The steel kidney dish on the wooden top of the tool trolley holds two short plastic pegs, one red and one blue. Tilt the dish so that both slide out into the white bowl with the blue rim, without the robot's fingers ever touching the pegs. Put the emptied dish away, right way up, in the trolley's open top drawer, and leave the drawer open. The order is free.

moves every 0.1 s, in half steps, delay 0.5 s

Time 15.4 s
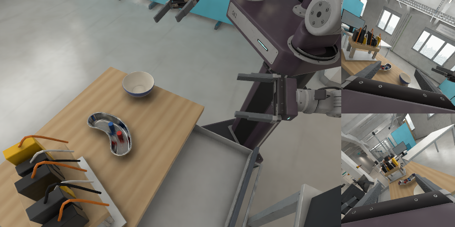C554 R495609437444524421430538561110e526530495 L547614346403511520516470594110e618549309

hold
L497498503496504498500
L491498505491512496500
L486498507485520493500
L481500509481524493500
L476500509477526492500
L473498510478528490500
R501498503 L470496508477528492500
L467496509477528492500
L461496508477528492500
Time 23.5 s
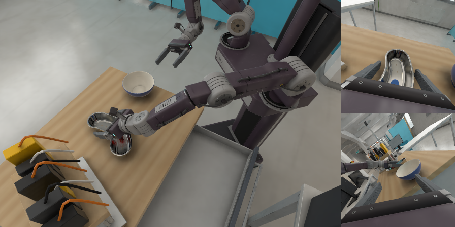C554 R495664437444524421431538561110e526585495 L433686366431561539550500587110e537621356

L504498500
L507496499
hold
hold
hold
L502498501500500500460
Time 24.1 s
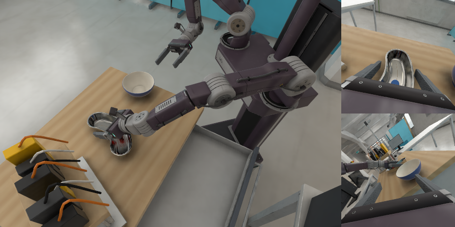C554 R495664437444524421431538561110e526585495 L432686366431561539550500587110e537621356

L502498501500500500460
L503498499500500500460
L503498499500500500460
L503498499500500500490
L503498499500500500490
L504498500500500500490
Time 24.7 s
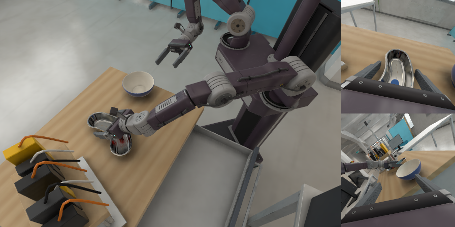C554 R495664437444524421431538561110e526585495 L433685366431561539550501587106e537620356

hold
hold
hold
hold
L503486499
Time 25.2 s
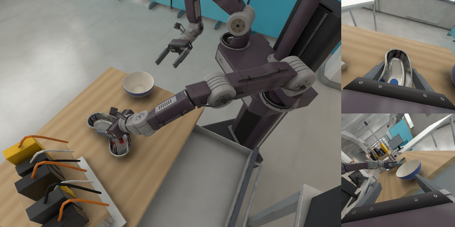C554 R495664437444524421431538561110e526585495 L433685366431561539550500587085e537621356

L502470501
L504446502500502500500
L505426503500506500500
L516416509500512500500
L526414521500518500500
L544430538500522500500
L560450552500522500500
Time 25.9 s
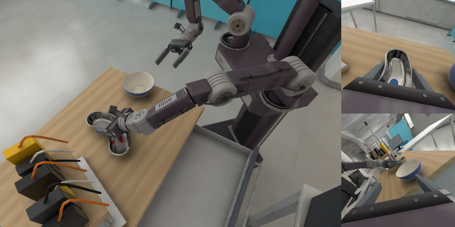C554 R495664437444524421431538561110e526585495 L433681366431561540550500587085e537618356

L570472563500522500500
L575488567500524500500
L577498568500524500500
L577500568501524498500
L577500568499522497500
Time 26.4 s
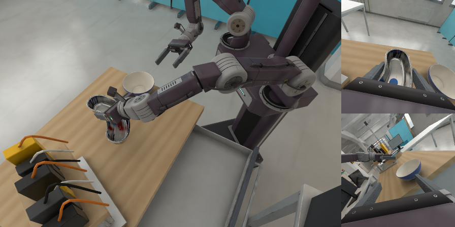C554 R495664437444524421430538561110e526585495 L439662372437561548561500579085e540603356

L575500567499522497500
L569502560500520500500
L560502552500518500500
L548500540501512498500
L535500529501508498500
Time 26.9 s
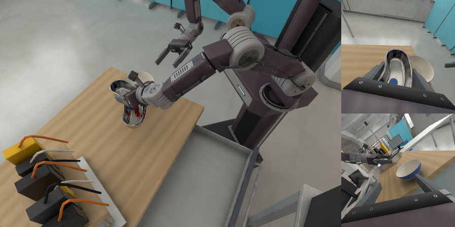C554 R495664437444524421430538561110e526585495 L458660390447560560575501566085e546586361

L521500516
hold
hold
hold
L500498496492504503500
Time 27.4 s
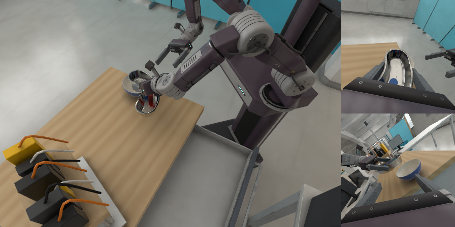C554 R495664437444524421431538561110e526585495 L473660404456561566584500555085e551578367

L497498492482510505500
L495496491475514506500
L493496490472516509500
L493494490469518510500
L493492490469518510500
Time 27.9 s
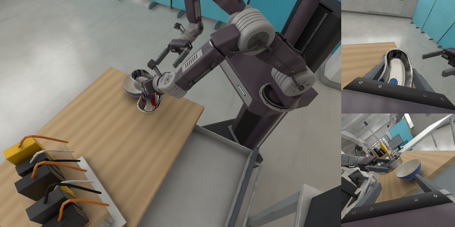C554 R495664437444524421431538561110e526585495 L474661405457561567585500553085e551577367

L494492493469518510500
L493492492467518509500
L494492495468520507500
L494492495470518508500
L493492497469518510500
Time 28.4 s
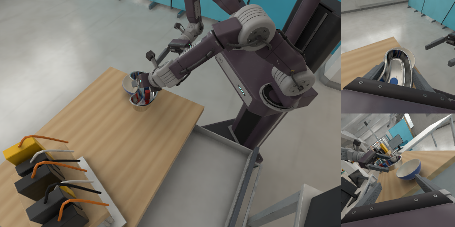C554 R495664437444524421431538561110e526585495 L472660403462573556591518538085e552576370

L492492498469518510500
L492492498470518508500
L493492501470520508500
L493494501469520510500
L493494501469518510500
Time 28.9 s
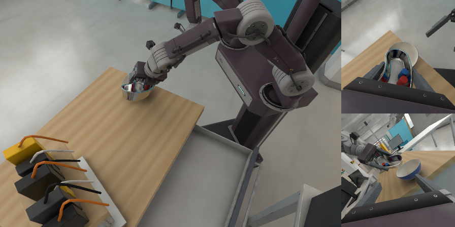C554 R495664437444524421431538561110e526585495 L470659401464584540593533514085e553575375

L494494504469518510500
L493494506469520510500
L492496507470520508500
L494496508470518508500
L496498509469518510500
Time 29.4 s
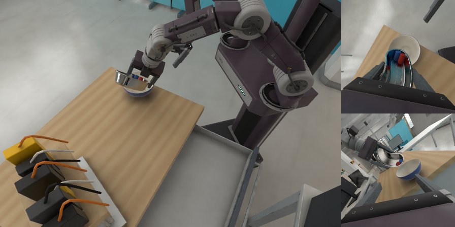C554 R495664437444524421431538561110e526585495 L467657401462590521590541486085e553575381

L498498510469518510500
L498498510469518510500
L497498512469520510500
L498498514470520508500
L500498515470518508500
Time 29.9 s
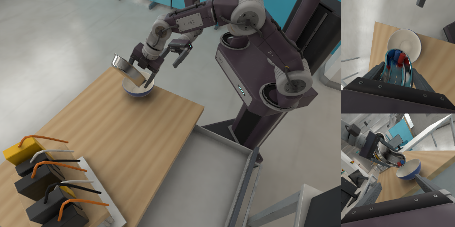C554 R495664437444524421431538561110e526585495 L464657403457590502582540459085e553576388

L500496515469518510500
L501494516469520510500
L501492516469520510500
L501494516470518508500
L503494517472518509500
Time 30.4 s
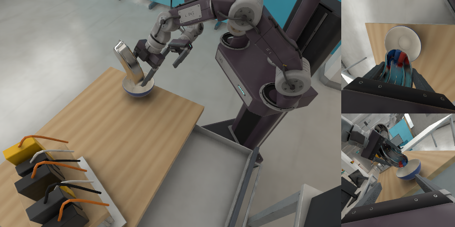C554 R495664437444524421431538561110e526585495 L463657407449585485569530435085e554577395

L504494515474516508500
L505496513477514507500
L504496511477514507500
L504498511481512507500
L505498509485510504500
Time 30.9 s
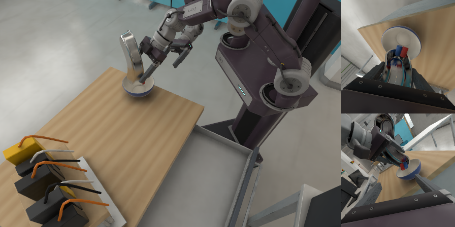C554 R495664437444524421431538561110e526585495 L463656412439574472554514417085e556579403

L505496504492506503500
hold
L503498499
hold
L504496495
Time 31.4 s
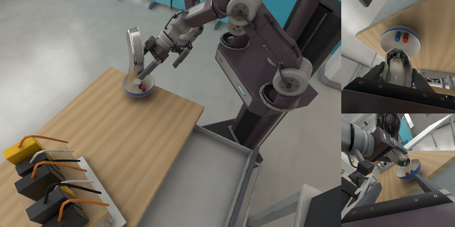C554 R495664437444524421431538561110e526585495 L463656416430563467543499409085e557581408

L516486479497502497500
L530478459494506493500
L541474444490512484500
L546474438486516478500
L549480437483518475500
L549486437481518474500
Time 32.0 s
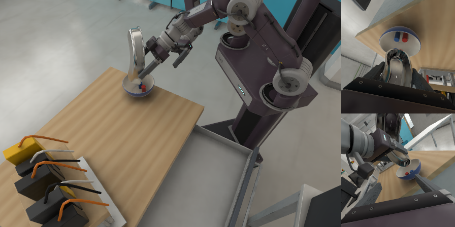C554 R495664437444524421431538561110e526585495 L464656415429562466541497409085e557581409

L547492436482518472500
L548496434482520472500
L550502435481520474500
L550504435483518475500
L548508434483518475500
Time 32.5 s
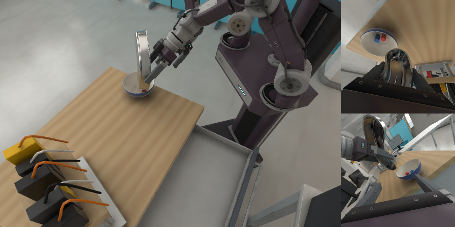C554 R495664437444524421430538561110e526585495 L474650401436570468525480405085e565568399

L548510434482520472500
L548514434482520472500
L547516436483518475500
L549518437483518475500
L549516437481520474500
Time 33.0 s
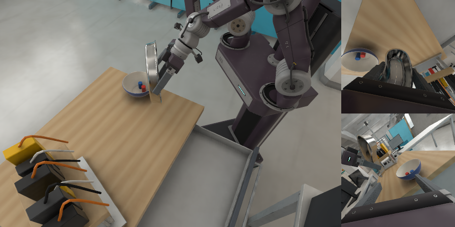C554 R495664437444524421430538561110e526585495 L487650383448578467500461408085e572561389

L547516436481520474500
L547516436483518475500
L547518436483518475500
L547518436483520475500
L547516436481520474500
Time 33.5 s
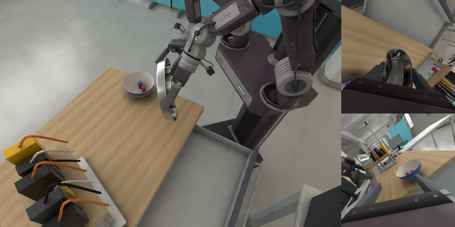C554 R495664437444524421430538561110e526585495 L499655366461584462472450418085e575559383

L547514436480520476500
L547516436482520476500
L547516436483518475500
L545516435481518474500
L544516437481520474500
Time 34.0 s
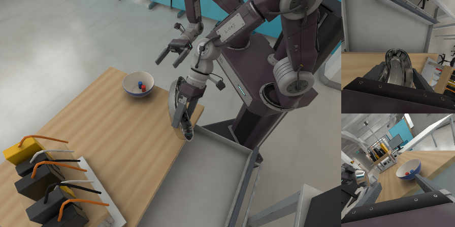C554 R495664437444524421431538561110e526585495 L511660349474585455445448434085e575558378

L544518437483520475500
L544520437483520475500
L543526440480520476500
L541532444480520476500
L537540449482520476500
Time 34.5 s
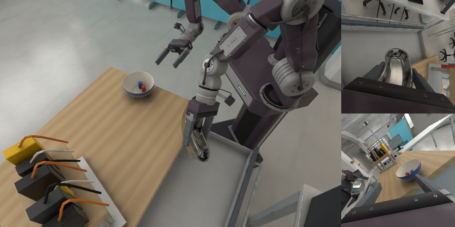C554 R495664437444524421431538561110e526585495 L523665332485582445423455455085e573559374

L532548453483520475500
L527556460481520474500
L521562468481520474500
L514568478482520476500
R502498501 L510574487484520477500
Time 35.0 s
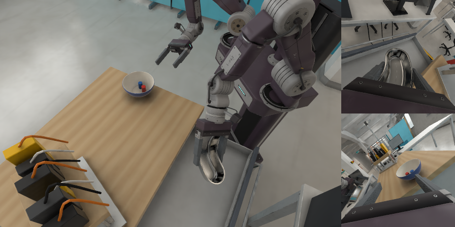C554 R495664437444524421431538561110e526585495 L534673316492575434407470478085e567563368

L505582494488516483500
L501590498492510490500
L502584501
L501570503
L501556503
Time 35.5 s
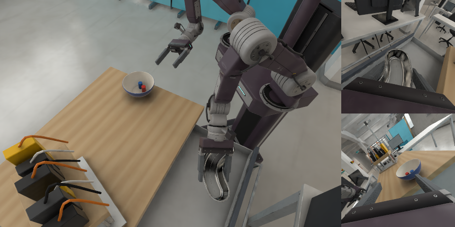C554 R495664437444524421431538561110e526585495 L540689306495564424400492499085e551580361

L501544503
L501532503
L502522501
L502510501
L502502501
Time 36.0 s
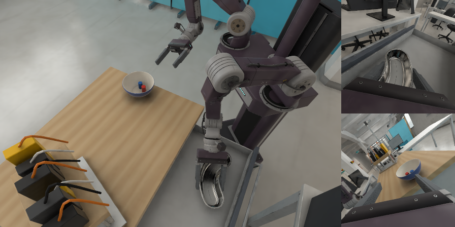C554 R495664437444524421431538561110e526585495 L540711306495560420400499505085e539605359

hold
hold
L501500498498500499525
hold
hold
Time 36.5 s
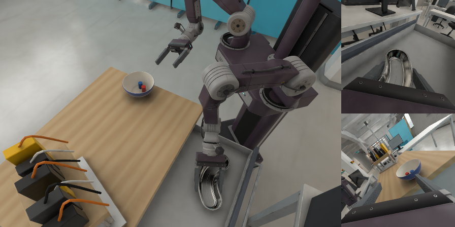C554 R495664437444524421431538561110e526585495 L540717306495561421400499506085e537613358

L502498501
L503488508
L503470521
L503446532
L502426538
L504414535
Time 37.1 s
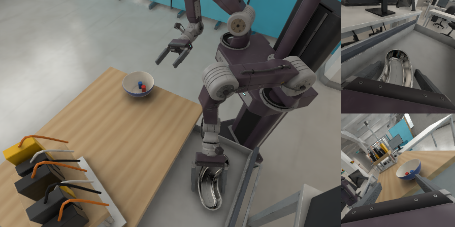C554 R495664437444524421431538561110e526585495 L540718306495561421400500506110e537613358

L505408527
L504406520
L504404515
L503412512
L502428510
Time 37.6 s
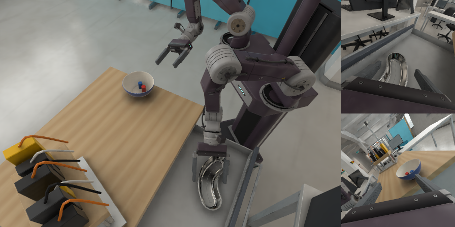C554 R495664437444524421431538561110e526585495 L540705313495561421400500506110e538603365

L502452505
L502478501500500500500
hold
hold
hold
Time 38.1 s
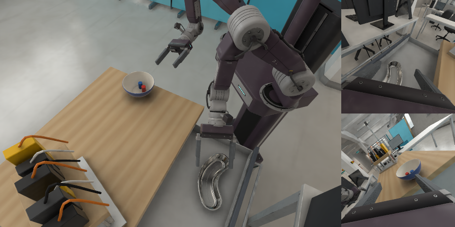C554 R495664437444524421430538561110e526585495 L541681318495561421400500506110e550578373

L502498501
hold
hold
hold
hold
hold
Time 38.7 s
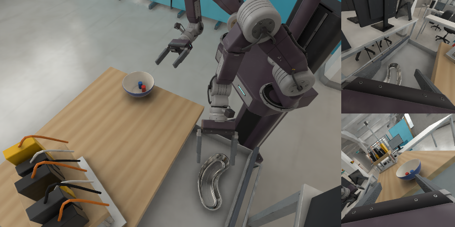C554 R495664437444524421431538561110e526585495 L541677319495561421400500506110e555572374

hold
hold
hold
hold
hold
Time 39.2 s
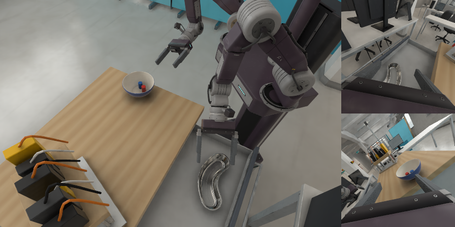C554 R495664437444524421431538561110e526585495 L541676319495561421400500506110e555572374

hold
hold
hold
hold
hold
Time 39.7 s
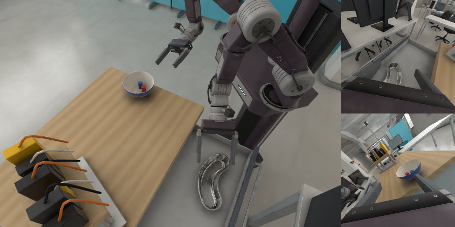C554 R495664437444524421431538561110e526585495 L541676319495561421400500506110e555572374

done
